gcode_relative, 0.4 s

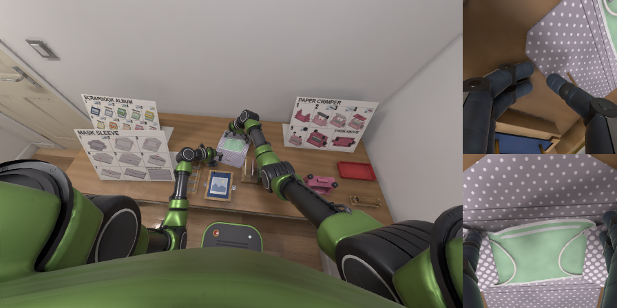R 676 35 23, 9 -4 -100, -19 -98 2, 126, tips 0 -75 145, 12 74 147, -12 74 147. L 503 132 20, 20 -30 -93, 54 -76 36, 14, tips 0 16 145, 12 -15 147, -12 -15 147. Base. Head 6 60. Camera 99 8 826, 50 5 -87, 10 -99 0

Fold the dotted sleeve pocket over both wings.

T2 G91 G1 X3.6 Y-1.4 Z-0.1 A-0.5 B0.8 C0.0 S14.0
